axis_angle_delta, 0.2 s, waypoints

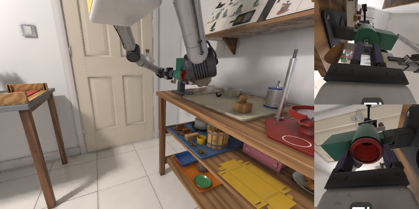R 472 208 864, 9 100 2, 0 2 -100, 77. L 491 371 862, 8 -100 1, 1 1 100, 25. Base. Camera -150 -565 953, 44 85 -29, 89 -46 0

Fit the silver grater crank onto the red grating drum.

right position: 0.0 0.2 0.1; rotation: 0.90 -0.12 0.42 0.3; gripper: 6.7
left position: 0.0 0.1 0.1; gripper: 0.0
base: 0.0 0.0 0.0
